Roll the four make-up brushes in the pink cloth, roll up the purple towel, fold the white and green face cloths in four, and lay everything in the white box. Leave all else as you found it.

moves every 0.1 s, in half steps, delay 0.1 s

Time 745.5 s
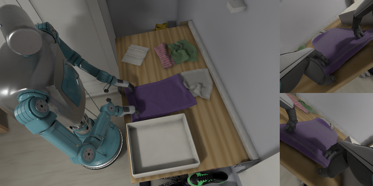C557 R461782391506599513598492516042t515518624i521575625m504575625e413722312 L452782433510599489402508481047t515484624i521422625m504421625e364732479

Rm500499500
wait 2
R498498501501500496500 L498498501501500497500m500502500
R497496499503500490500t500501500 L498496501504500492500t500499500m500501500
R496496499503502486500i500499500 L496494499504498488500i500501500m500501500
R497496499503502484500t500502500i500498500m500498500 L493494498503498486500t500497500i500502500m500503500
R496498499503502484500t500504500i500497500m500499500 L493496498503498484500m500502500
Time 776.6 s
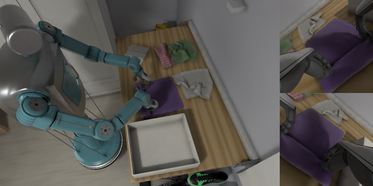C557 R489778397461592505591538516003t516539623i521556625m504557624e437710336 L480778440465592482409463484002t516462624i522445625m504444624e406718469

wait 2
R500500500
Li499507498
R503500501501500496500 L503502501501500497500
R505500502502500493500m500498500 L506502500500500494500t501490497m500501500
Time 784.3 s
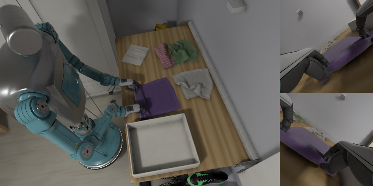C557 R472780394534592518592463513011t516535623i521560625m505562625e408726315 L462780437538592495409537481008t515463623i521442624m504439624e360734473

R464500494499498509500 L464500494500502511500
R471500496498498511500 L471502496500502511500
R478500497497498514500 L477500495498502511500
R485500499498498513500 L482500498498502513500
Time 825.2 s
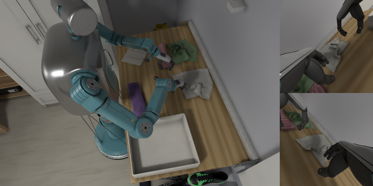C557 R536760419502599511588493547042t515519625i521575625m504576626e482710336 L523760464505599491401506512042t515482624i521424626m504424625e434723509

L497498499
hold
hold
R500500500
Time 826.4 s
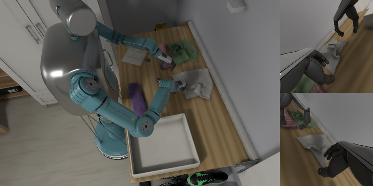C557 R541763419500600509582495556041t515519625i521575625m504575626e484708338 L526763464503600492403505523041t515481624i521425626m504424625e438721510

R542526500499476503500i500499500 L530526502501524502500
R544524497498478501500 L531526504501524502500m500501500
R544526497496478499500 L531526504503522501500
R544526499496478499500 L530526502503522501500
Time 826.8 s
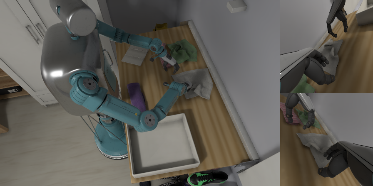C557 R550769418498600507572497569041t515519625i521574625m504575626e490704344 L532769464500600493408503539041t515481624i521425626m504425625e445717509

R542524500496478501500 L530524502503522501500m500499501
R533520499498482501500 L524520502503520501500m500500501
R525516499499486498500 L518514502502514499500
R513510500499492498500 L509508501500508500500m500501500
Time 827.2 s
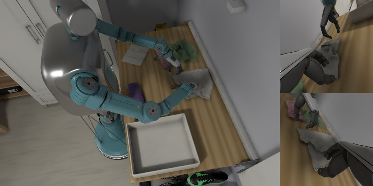C557 R557773418497600505563498578041t515519625i521574625m504575626e493702353 L537773465499600495414502552041t515481624i521425626m504425626e452714506

hold
hold
hold
R501504502500498500500 L502506499
R502512506 L504512499
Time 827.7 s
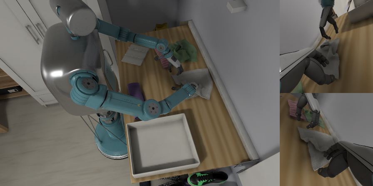C557 R558774418497600505561498579041t515519625i521574625m504575626e493702355 L538774465499600494415502553041t515481624i521425626m504425626e453714505

R503520509498494501500 L507518495
R505524513498492501500 L509524495502500499500
R505526515500492500500 L513528493
R507526514500492500500 L511528494
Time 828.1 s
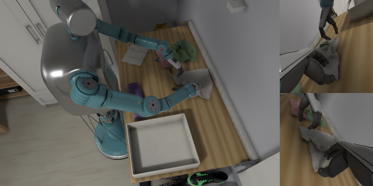C557 R559778420496600504558499582041t515519625i521574625m504575626e493702364 L539778464499600495415502553041t515481624i521425626m504425626e455714502

R510520509 L509522495500498500500
R499516509500496500500e501466591 L506514498
R491512505e498476560 L504508499
R492508501497498499500e499490526
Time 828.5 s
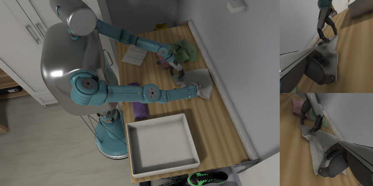C557 R559782423496600505555498584041t515519625i521574625m504575626e492697380 L541782463499600495415502552041t515481624i521425626m504425626e456714499

Re499498504
hold
L500500500
hold
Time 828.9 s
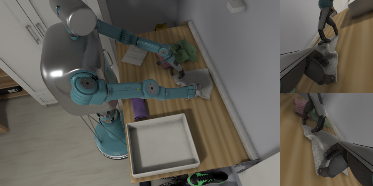C557 R559782423497600504554499584041t515519625i521574625m504575626e492697381 L541782463499600495415502552041t515481624i521425626m504425626e456714498

hold
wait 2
R500502500 L500502500
R498504501 L500506500
hold
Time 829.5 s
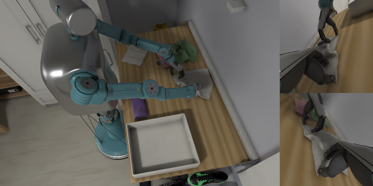C557 R558783423497600504554499584041t515519625i521574625m504575626e492697380 L541783463499600495415502552041t515481624i521425626m504425626e456714498

R500502500
R500502500
hold
hold
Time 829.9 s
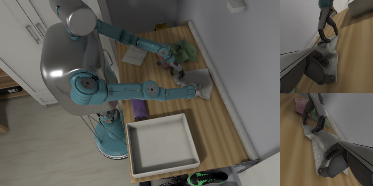C557 R558783423497600504554499584041t515519625i521574625m504575626e492698379 L541783463499600495415502552041t515481624i521425626m504425625e457714498

hold
R500500500
hold
R502500499 Lm501500499
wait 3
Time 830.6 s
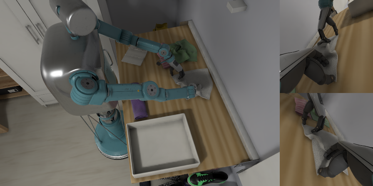C557 R558783422497600504554499584041t515519625i521574625m504575626e492698379 L541783463499600495415502552041t515481624i521425626m505426625e456714498

Re503496514 Lm499500501
Re504492522
Re503492520
Re503494514 Lt500499500
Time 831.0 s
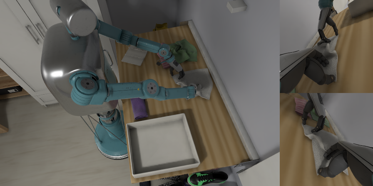C557 R559783423497600504554499584041t515519625i521574625m504575625e492697382 L541783463499600495415502552040t515481624i521425626m504426625e456714498

Re501496510
Re503498508
Re502500506
Re503500503
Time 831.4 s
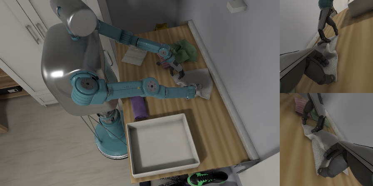C557 R559783422497600504554499584041t515519625i521574625m504575625e492696384 L541783463499600495415502552040t515481624i521425626m504426625e456715499

Re503502501 Lm501500500
R503500501e501502497
Rm501499499e501502497
R500502500
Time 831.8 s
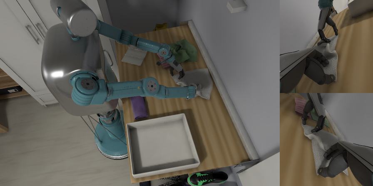C557 R559783423497600504554499584041t515519625i521574625m504574625e493696383 L541783463499600495415502552040t515481624i521425626m505426625e456715499

hold
Rm500501500
Rm499501501 Lm499500500
Rt501501500
hold
Rt501501499
R500502500 L500502500
R500504500 L500506500
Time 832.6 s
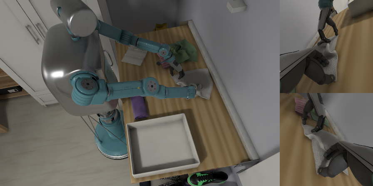C557 R559783423497600504554499584039t515520624i521574625m504574625e492696383 L541783463499600495415502552040t515480624i521425626m504426625e456715499

R500506500t500499500
R500506500 L500506500
R499506498 Lt500501500
R497508499
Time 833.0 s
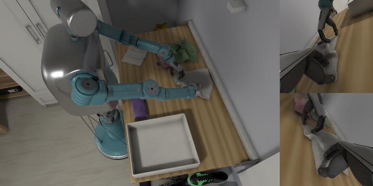C557 R559783423497600504554498584039t515519624i521574625m504573625e492698381 L541783463499600495415502552040t515481624i521426626m504426625e456715498

R497508499501500502500 L500508500i501500500m500499500
Rt500500501i499501500m500502501
hold
Lt500499501
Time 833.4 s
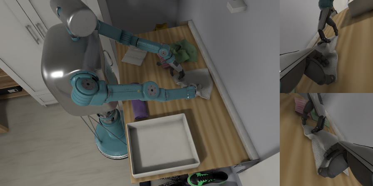C557 R559783423497600504554498584039t515520625i521574625m504573625e492699379 L541783463499600495415502552040t515481624i522426625m504426625e457715498

R497508499 Lm501498501
Rm501503501
Rt500499500
Rt500501500m500501500 Lt500497500i500501500
Rt500505499i500497500m500499500 Lt500493499i499504500m499501500
R497508497t501511498i500494499m500497499 L500508500t500488498i499507499m499503500
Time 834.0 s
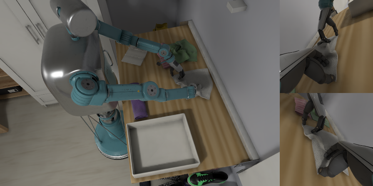C557 R559783423497600504554498584039t515520625i521574625m504574625e492699379 L541783463499600495415502552039t515480625i521427625m505426625e457715498

Rt501517496i500490498m500494499 Lt501482496i499511498m500506499
R497506497t501519496i500489498m500493499 L500506500t501481495i500512497m500507499
R497506497500500500500t501514496i500491498m500494499 L500506500t501486496i500510498m500506499
Rt501509498i500493499m500495500 L499506498500500500500t501491497i500507498m500505499
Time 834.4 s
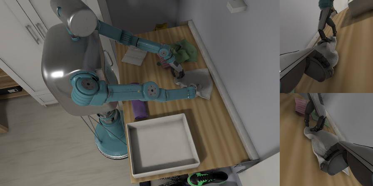C557 R559784423497600504554498584011t516539621i521563623m504567623e492699379 L542784463499600495415502552009t516460620i521439623m504433624e457715498

R497506497502500499500t500505499i500494499m500495500 L499506498t500496499i500504499m500504499
Rt500504499i500495499m500496500 L500508500t500497500i500504500m500504500
R496506495t500505499i500494499m500496500 L502506499500500500500
Rt500504499i500495499 L500506500t500500501i500501500
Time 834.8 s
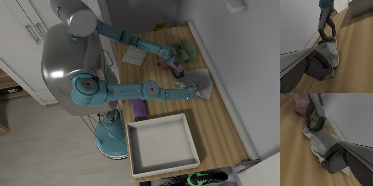C557 R558784423497600506554497584005t517541620i521561623m504562623e492698381 L542784462500600495415502552001t517456620i521444623m504438623e457715497

R497508497t500501501i500496500m500499501 L500508500t500502501m500501501
R497508497t499499501i500498500 Lt499504502i500498501
Rt499497501i500499500m500500501 L498508501t499506503i500496502m500499502
Rt499496501i500500501m500500501 Lt499507503m500498502
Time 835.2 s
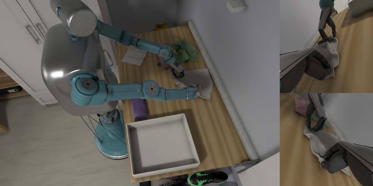C557 R558784423498600506554496584008t516537623i521560625m504561624e492698381 L542784462500600495415503552004t516460622i521442624m504439624e457715497

Rt499495502i500501501 L496510501
Ri500502501m500501502
Rt499496501 Lt499505501
Li500497501
Rt500497501 Lt499506501
Lt499506502
hold
R497510497500500500500t500502500i500499500m500499500
R499508496t500506499i500497499m500498500
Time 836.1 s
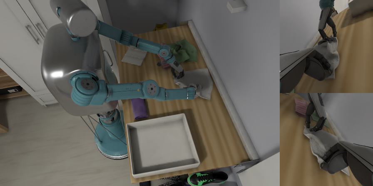C557 R559784423498600506554496584009t516536623i521560625m504561624e492698382 L542784462500600495415503552007t515462623i521441624m504439624e457715497

Rt500507498i500496499
Rt500505499
Rt500502500i500498500
Rt499500500i500499500
Rt500499500
Rt500502499i500498499m500498500
Rt501510497i500493498m500496499
Rt502517493i499488496m500493498
Rt502518493
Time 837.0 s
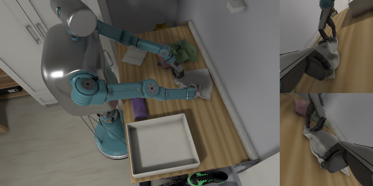C557 R559784423498600506554496584003t516540623i521559625m504558624e492698382 L542784462500600495415503552007t515462623i521441624m504439624e457715497

Ri499487495
Rm500495498
Rt502518492m500494498
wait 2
Ri500486495 L500502500498500501500
L498502501
L496502501499502503500t500505501i500497501m500498501
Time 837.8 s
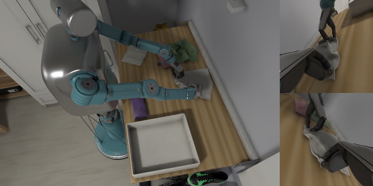C557 R559784423498600506554496584002t516541623i521558625m504556624e492698382 L542783462500600494415503552010t515464623i521439625m504438624e457715498

Rt501519492 L498500501499502503500t500506501i500497501m500498501
Lt500512501i500491501m500492501
Lt500512500i500492500m500492500
Lt500511500m500491500
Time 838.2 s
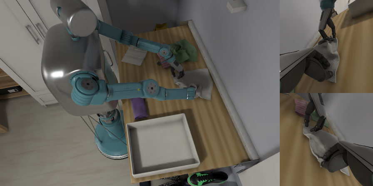C557 R559784423498600506554496584002t516541623i522558625m504556624e492698382 L542783462499600494415503553025t515473624i521432626m504432625e457715498

Lt500508500m500494500
Lt500506500
Lt500508500i500496500m500495500
Lt500508500m500494500
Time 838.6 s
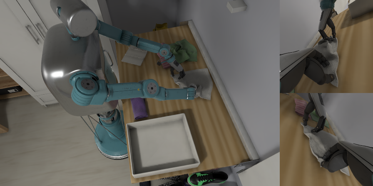C557 R559784423498600506554496584002t516541623i522558625m504556624e492698382 L542783462499600494415502553036t515480624i521430625m504427625e457715498

L502502499t500507501
Lm500497501
L502504499t500497501i500502500m500500501
Lt501490499i500506499m500503500
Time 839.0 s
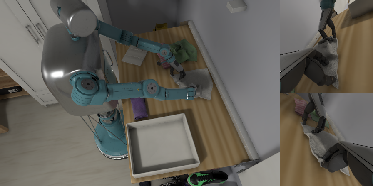C557 R559784423498600506554496584002t516541623i522558625m504556624e492698382 L542783462499600494415502553044t515484624i521427625m504423625e458715497

Lt501483497i500509498m500505499
Lt501484497i500509498m500506499
L500504500t500492499i500504500
Lt500500501
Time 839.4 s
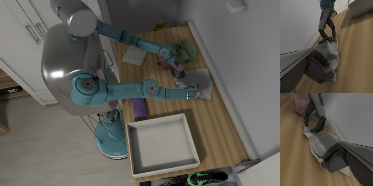C557 R559784423498600506554496584002t516541623i522558625m504556624e492698382 L542783462499600494415503553022t516470623i521436624m504429624e458715497

hold
Lt500503501m500502501
Lt500503501
Li500499501
Lt500503501
Lm500501500
hold
L500500500
L501492502m500501500
L501490502
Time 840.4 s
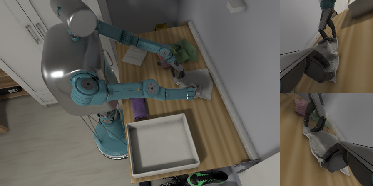C557 R559784423498600506554496584002t516541623i522558625m504556624e492698382 L542782462499600494415502553024t516473624i521435625m504431625e457715498

hold
Lt500506500i500492500m500496500
Lt500508500i500491500m500494500
Lm500495500
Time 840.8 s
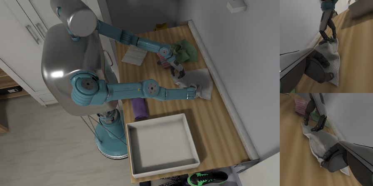C557 R559784423498600506554496584002t516541623i522558625m504556624e492698382 L542782462499600494415502553033t516477624i521430625m504428625e457715498

hold
L500500500
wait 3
L497502503
L494502506
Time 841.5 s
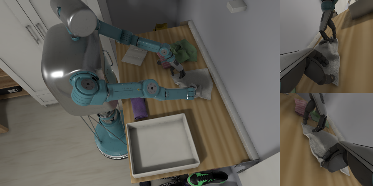C557 R559784423498600506554496584002t516541623i522558625m504556624e492698382 L542782463499600494415503553039t515481624i521426625m504426625e457715499

L490504508499498498500
L490504508
hold
hold
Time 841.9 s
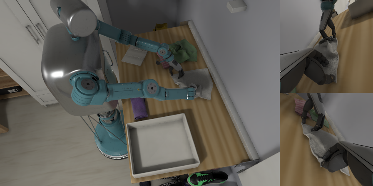C557 R559784423498600506554496584002t516541623i522558625m504556624e492698382 L540782464500600493415504552039t515481624i521426625m504426625e454716501

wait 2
L500504500
L500508500
L500510500
L502510499
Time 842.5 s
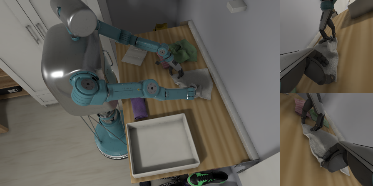C557 R559784423498600506554496584002t516540623i522558625m504556624e492698382 L540783464500600493415503552039t515481624i521426625m504426625e455716500

L502510499
L500510500
Lt499499500i500499500
hold
Lt499498501
Li501499500m500498501
hold
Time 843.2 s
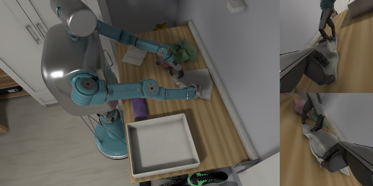C557 R559784423498600506554496584002t516541623i522558625m504556624e492698382 L540783464500600494415503552040t515481625i521426625m504426625e455716500

L498508501t499498500
hold
Li499500500
Lt499498499
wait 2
L500508500t499498500m499499501
hold
Lt500499500m499500500
Lt501492499i500505499m500503499
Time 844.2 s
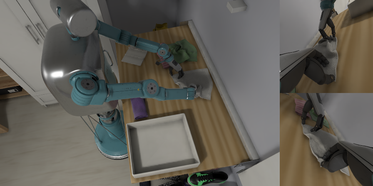C557 R559784423498600506554496584002t516541623i522558625m504556624e492698382 L540783464500600493415503552040t515480624i521425625m504426625e455716500

L500508500499500498500t501485497i500509498m501505498
Lt502480496i500512498m501507499
L498508501499500498500t501484496i500510498m500506499
Lt501489497i500508499m500506499
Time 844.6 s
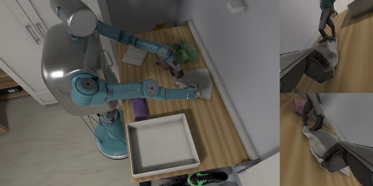C557 R559784423498600506554496584002t516540623i522558625m504556624e492698382 L540784464501600493415505552013t517463621i521437623m504432624e454716500

Lt500493498i500506499m500505499
L498506501499500498500m500505500
L498508501t500496499i500504499m500504500
Lt500497500i500504500m500503501
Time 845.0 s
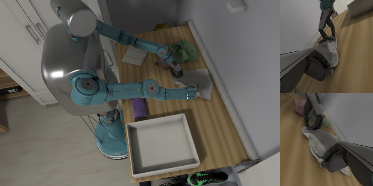C557 R559784423498600506554496584002t516540623i522558625m504556624e492698382 L540784464503600493415506552002t517457619i521442622m504438623e454717500

L501508502498500501500t500500501i500502500
Lt499503502i500500501
Lt499504502i500498501
Lt499506503i500497502m500500502
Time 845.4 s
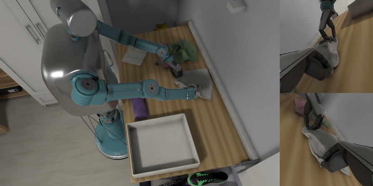C557 R559784423498600506554496584002t516540623i522558625m504556624e492698382 L541784464504600492415507552003t516459621i521442624m504440623e454717500

L496510501t499506503i500496502m500499502
Lt499506502
Lt499505502i500498501m500499501
Lt499506502
L497512503
L500502500500500500500
L499500503501500502500t499506502
R497508497 L497498503501498502500i500498500m500499501
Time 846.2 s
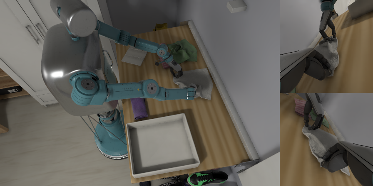C557 R559784423498600506554496584002t516540623i522558625m504556624e492698382 L540783464504600492415507552008t516463623i521440625m504440624e454717500

L497494503501492502500t500505501i500497500m500498501
L499490503501486502500t500507501i500495501m500495501
L501492502t500508500i500494500m500494500
Lm500495500
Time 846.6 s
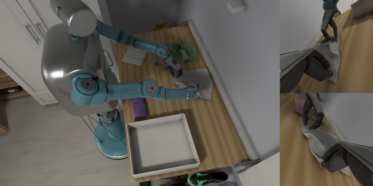C557 R559784423498600506554496584002t516540623i522558625m504556624e492698382 L540782464503600492412506546019t515470624i521435625m504435625e452718502

Lt500504500
hold
hold
L502500499500492500500t500501500m500499500
L502500499501484502500t500502500i500498500m500498500
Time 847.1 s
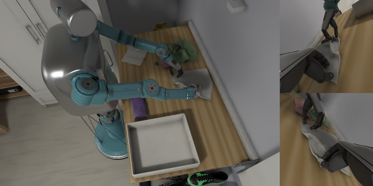C557 R559784423498600506554496584002t516540623i522558625m504556624e492698382 L540782464503600492411506545026t515474624i521433625m504433625e452718501

L502500499501476502500
L504500501501470502500t500502500i500498500m500498500
L504500501501468502500
L504500501501466502500t500502500i500498500m500498500
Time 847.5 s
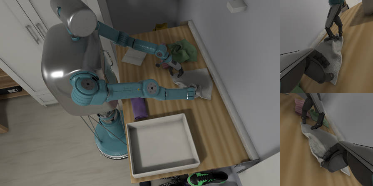C557 R559784423498600506554496584002t516540623i522558625m504556624e492698382 L540782464503600493404505529029t515475624i521431625m504431625e450720499

L504498501501466502500
L504500501503466501500t500502500i500498500m500498500
L504500501503466501500
L503500501501468502500t500502500i500499500
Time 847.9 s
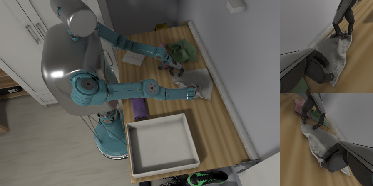C557 R559784423498600506554496584002t516540623i522558625m504556624e492698382 L541781465503600495400503505033t515477624i521429625m504429625e448723493

L502500499501474502500m500499500
L502500499501480502500
hold
L502502499500496500500
